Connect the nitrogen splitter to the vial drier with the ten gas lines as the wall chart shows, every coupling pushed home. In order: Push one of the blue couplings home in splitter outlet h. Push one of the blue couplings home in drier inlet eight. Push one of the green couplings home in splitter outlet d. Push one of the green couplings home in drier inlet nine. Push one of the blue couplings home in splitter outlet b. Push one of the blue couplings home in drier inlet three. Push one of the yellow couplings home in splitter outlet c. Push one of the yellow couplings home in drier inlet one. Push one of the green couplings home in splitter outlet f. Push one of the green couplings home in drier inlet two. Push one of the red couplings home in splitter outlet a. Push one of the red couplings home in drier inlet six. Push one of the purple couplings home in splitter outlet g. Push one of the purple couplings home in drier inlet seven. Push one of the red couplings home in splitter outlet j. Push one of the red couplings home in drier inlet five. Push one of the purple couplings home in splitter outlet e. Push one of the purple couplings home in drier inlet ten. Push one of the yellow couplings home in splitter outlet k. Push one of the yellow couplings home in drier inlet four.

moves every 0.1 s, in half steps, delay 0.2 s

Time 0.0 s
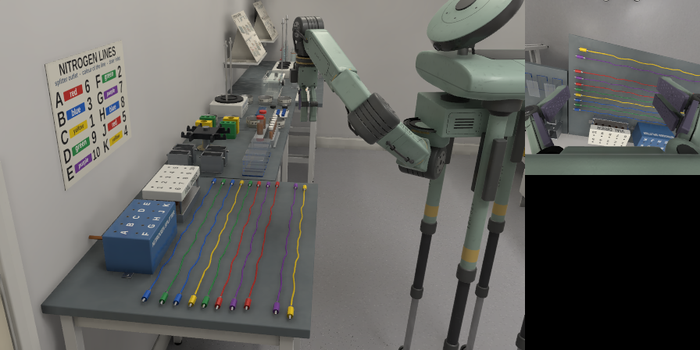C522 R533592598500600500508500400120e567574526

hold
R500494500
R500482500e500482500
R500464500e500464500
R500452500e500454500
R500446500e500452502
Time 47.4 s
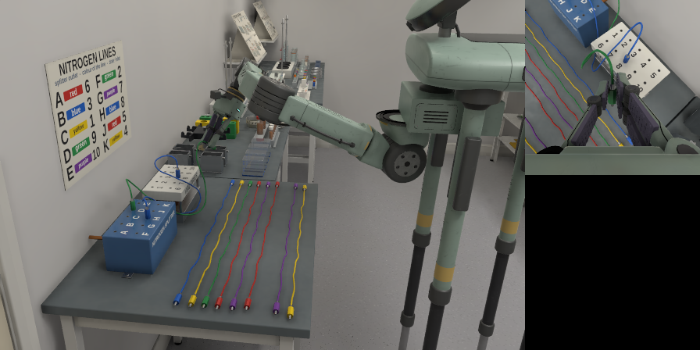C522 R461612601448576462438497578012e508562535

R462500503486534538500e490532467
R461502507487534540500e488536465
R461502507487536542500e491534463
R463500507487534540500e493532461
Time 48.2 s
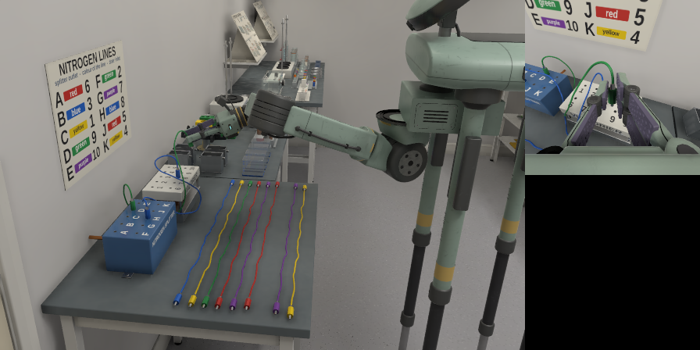C522 R446611602404527489487495599012e506573520

R484548504495526523500
R492562503498518514500
R498566502499512506500
R500560502
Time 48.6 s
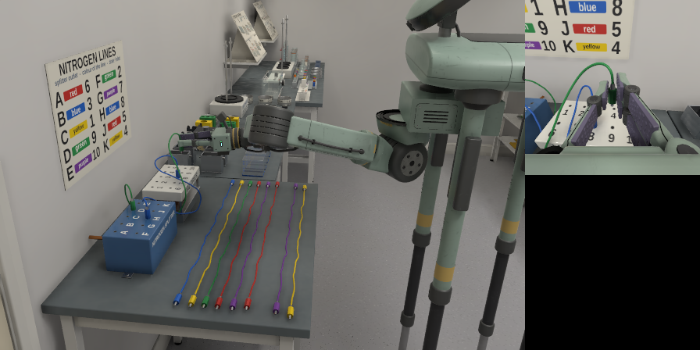C522 R441619603401507508508499600012e506580515

R500544500500502500500
R500526498
hold
R498500500500500500500
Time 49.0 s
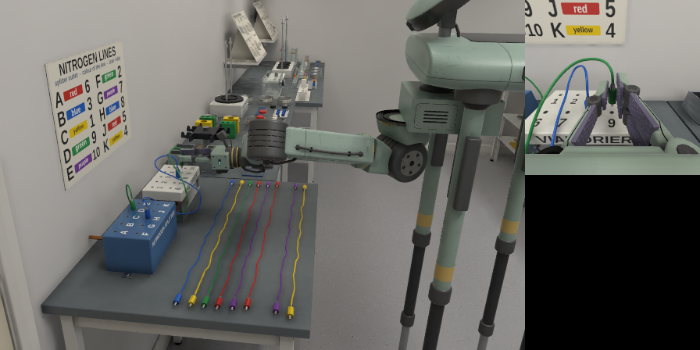C522 R441630603401506512512500599012e504586515

hold
R500500500
R500506500
R498512500
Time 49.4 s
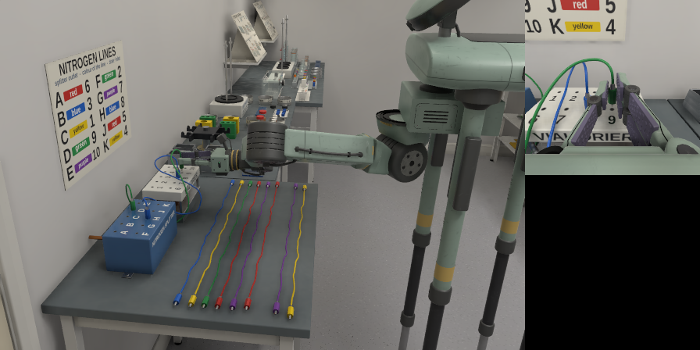C522 R441630603401505512512500599012e504586515

R498516500
R500518500
R500524500
R500532500
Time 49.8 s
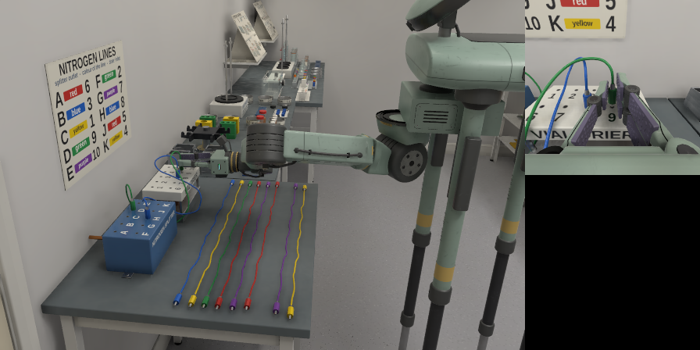C522 R440633603401505512512500599012e504588516

R500544500
R500554500e495520507
R498548500e495514511
R498544500
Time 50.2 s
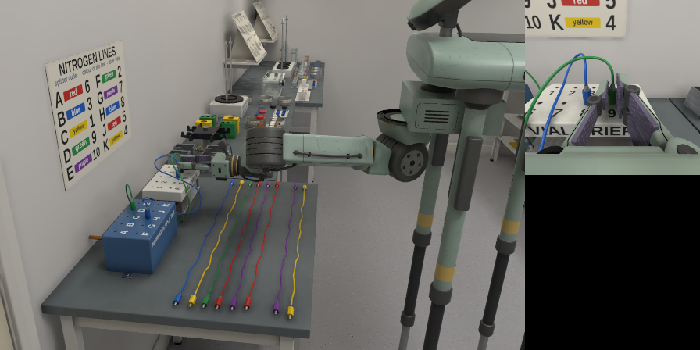C522 R441635603401501512512499599012e503591517

R498526500
R498508500
R498500500
R498496500
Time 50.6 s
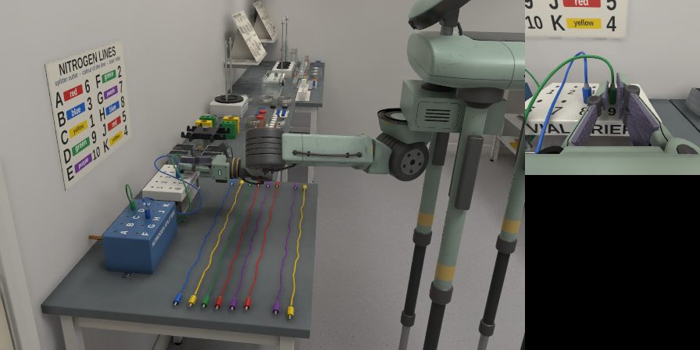C522 R441635603401501512512499599012e503589517

hold
hold
R500496500500500500510
hold
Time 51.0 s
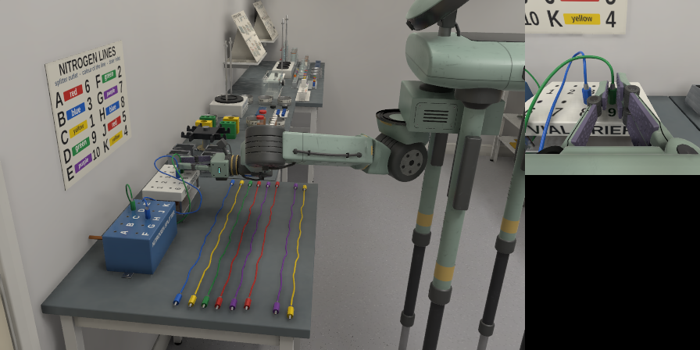C522 R440635603401505512512500599012e503588516

hold
hold
hold
hold
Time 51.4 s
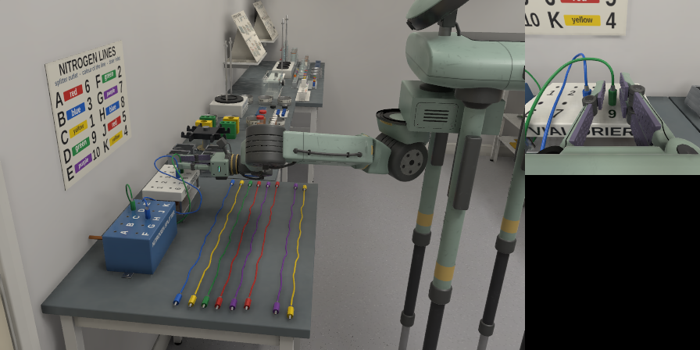C522 R440634603401505512512500599022e503588516

R516500500
R534496498
R552484494
R563472488
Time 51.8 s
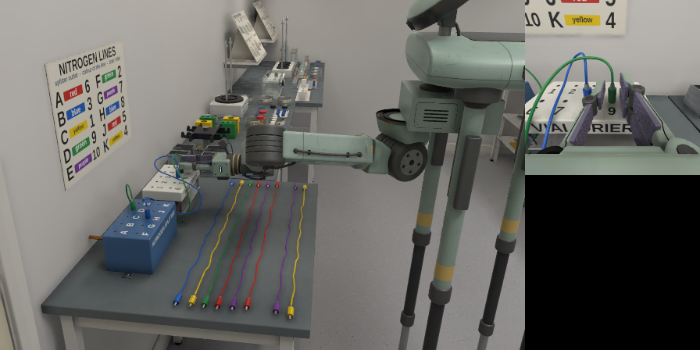C522 R444634603401505512512500599022e504588516

R565462474500506500500e522462465
R555458455498512498500
R536466427497520494500e570454383
R519472407497528492500e608466344
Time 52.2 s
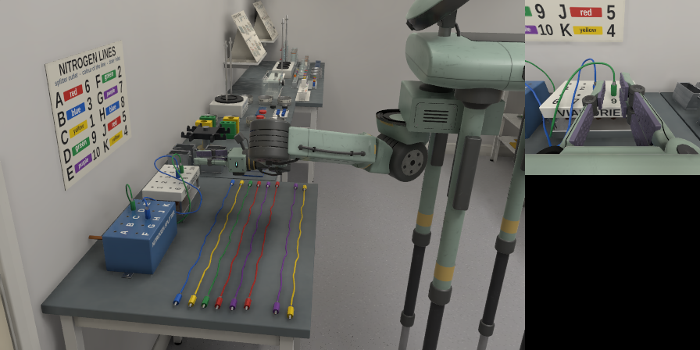C522 R457627597402506517517500599022e508580508

R505482391497534492500e645458335
R500486381497538492500e676454352
R498490381497540492500e682474375
R495494378495540491500e681514394
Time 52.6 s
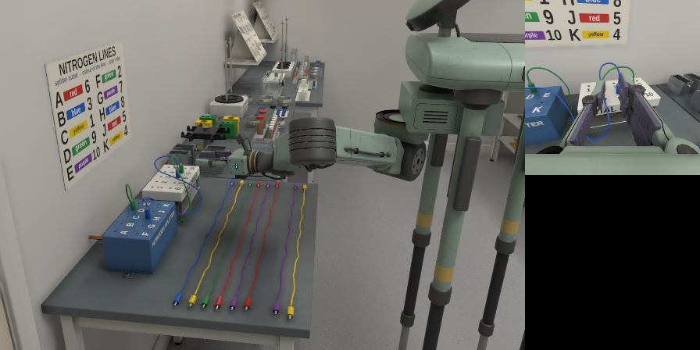C522 R459622576408512539539500592022e536571476

R494496380491540489500
R494498382489538489500
R497502388482534488500
R495510392474530485500
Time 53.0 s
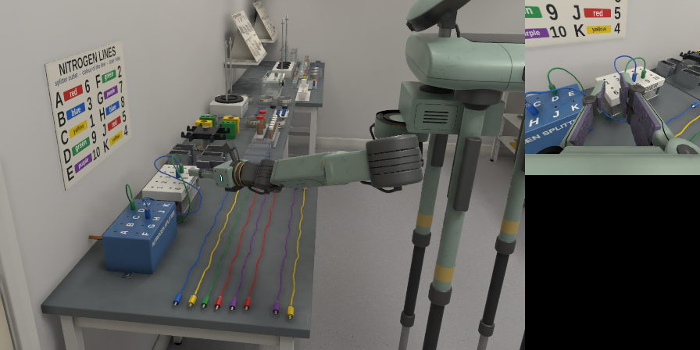C522 R458620552424521562564502577022e569580457

R496514404466528482500
R495518412462526482500
R495518412459526481500
R496518414457526481500
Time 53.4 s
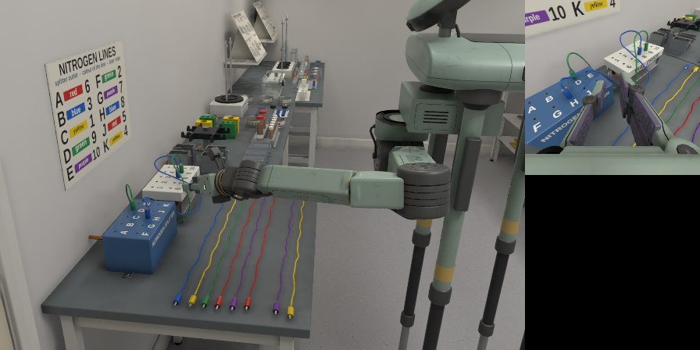C522 R457623530442544568579509561022e576586454

R496518414455526481500
R496518414455526481500
R495518412455526481500
R495520412455526481500
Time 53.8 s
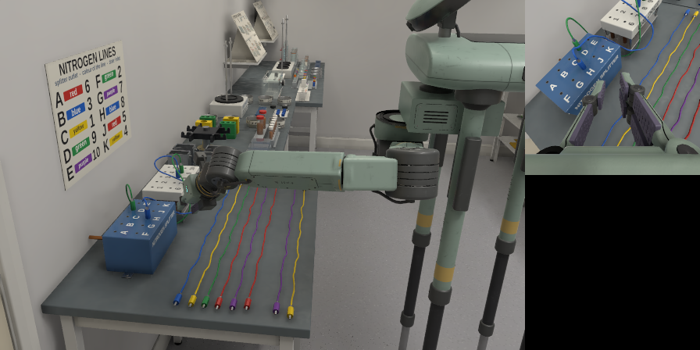C522 R456627512462570560590514541022e568577458

R496518414458526483500
R496516414458526483500e443482527
R494516414455526481500e441496525
R494518416455526481500e443502525
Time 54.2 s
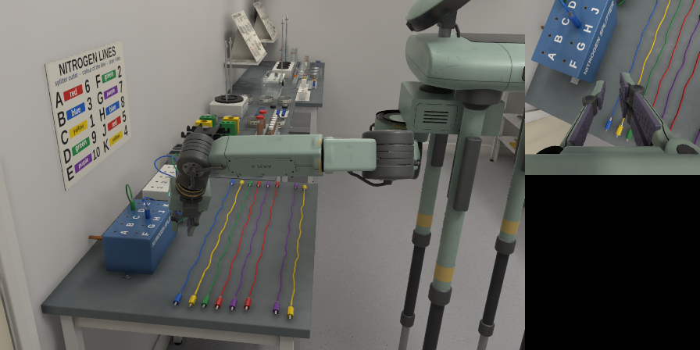C522 R456631493482589541598512519022e557572463

R495526422456526485500
R496536432458524487500
R496548454465520492500
R495558472471516495500
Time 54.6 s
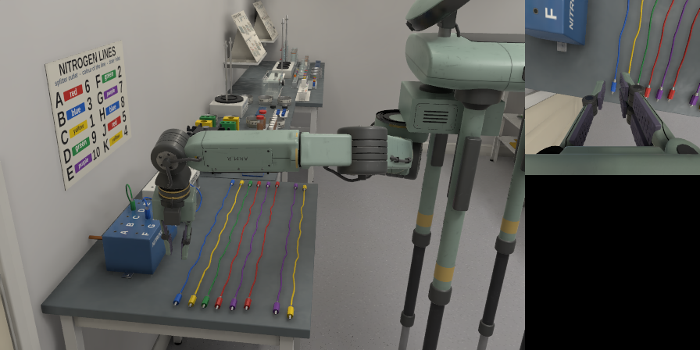C522 R455636476498599514600503498022e547572468

R497560488478512499500
R496552498482510500500
R498532500
R498510500496502502500
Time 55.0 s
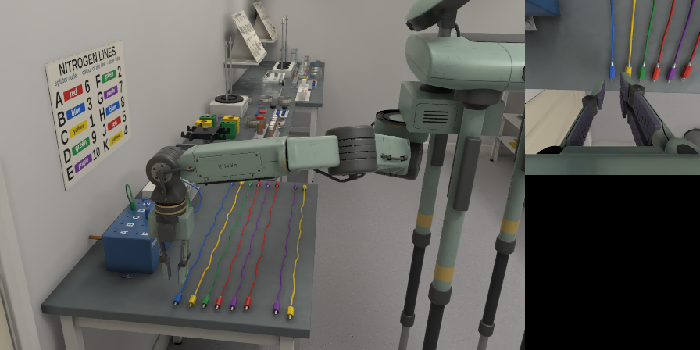C522 R455648473500600497599499489022e544574469

R500500500
hold
R500504502
R502526518500502500500
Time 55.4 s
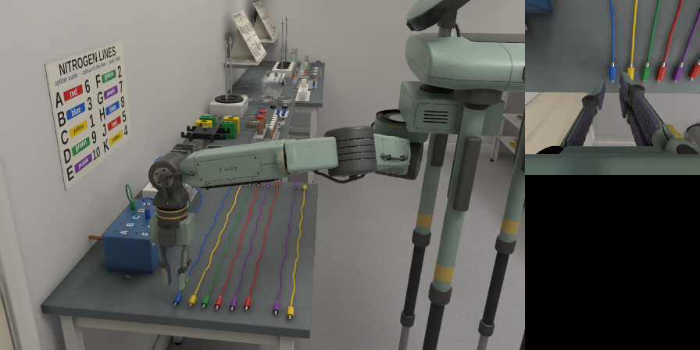C522 R455650473499600495599500488022e544574469

R506550536500506500500
R506556532
R501546512
R500530502
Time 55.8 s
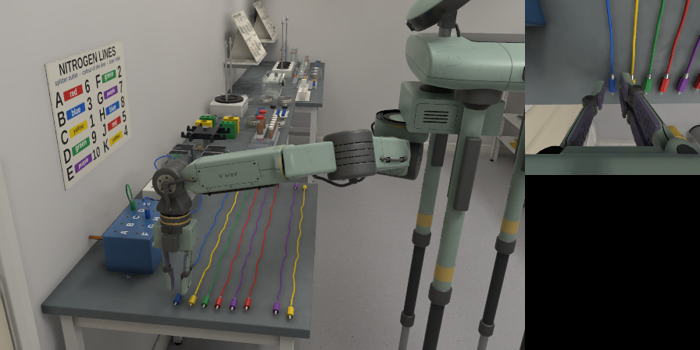C522 R455658478499600495599500485022e543577468

R500516500
R500506500
R500504500500500500478
hold
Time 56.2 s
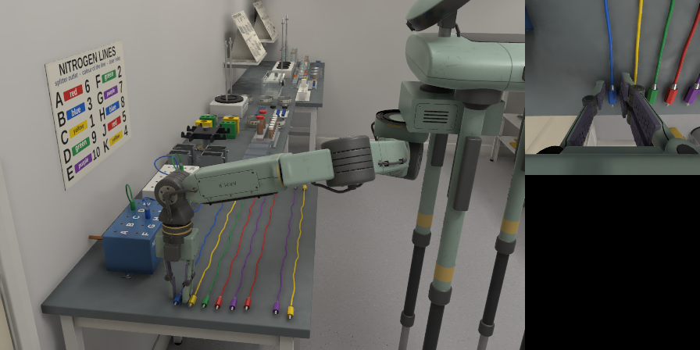C522 R456662478499600495599500485022e543579468

hold
hold
hold
hold
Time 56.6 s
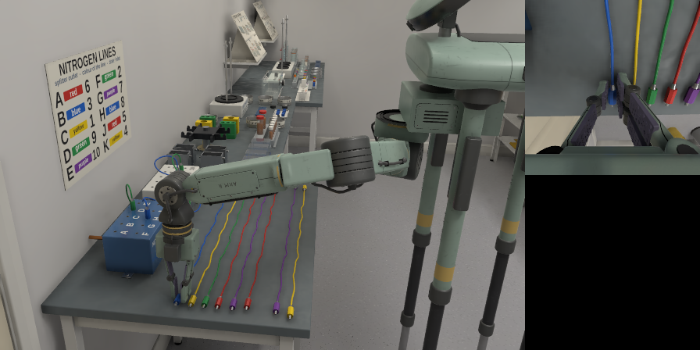C522 R456662478499600495599500485013e543579468

hold
hold
hold
hold
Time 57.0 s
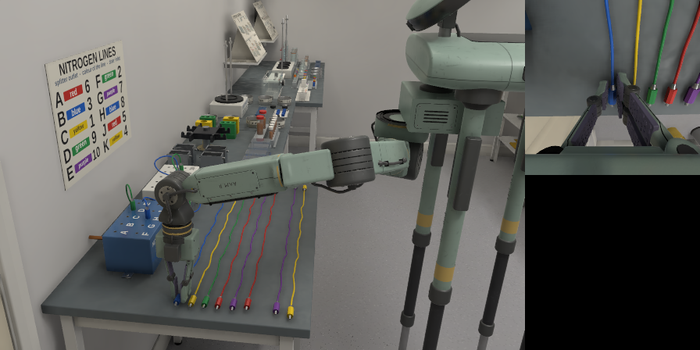C522 R456662478499600495599500485012e543579468

R498486500502498500500
R496466502506494499500
R494440503512484501500
R492424503518476500500
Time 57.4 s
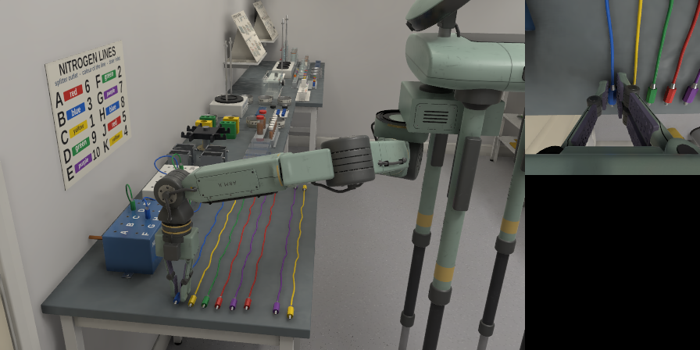C522 R455659478500600497599500487012e543578468

R487416508525470503500
R484420518531466504500
R482430530535466510500
R477440541538468514500
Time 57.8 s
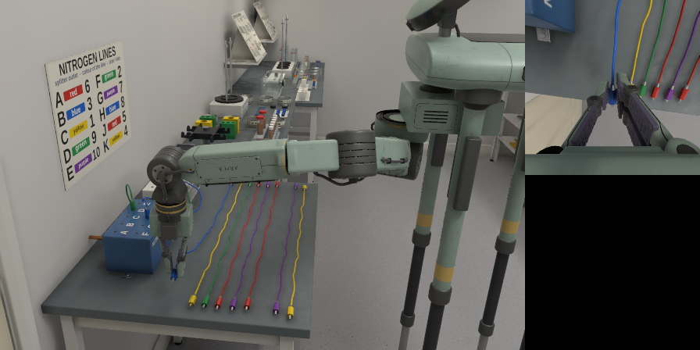C522 R453642480497599514600502508012e545575468

R474448549540470517500e528506483
R472452554541470519500
R474454553541470521500
R474456553539472522500
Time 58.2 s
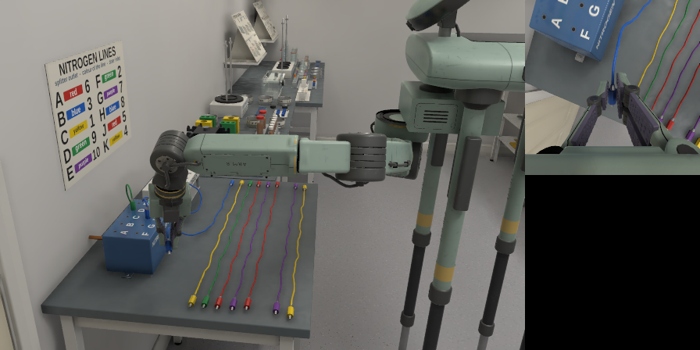C522 R448630490480590538594507532012e550576465

R474454553541472521500
R474452553541470521500
R472452554541470521500
R472454552539472522500
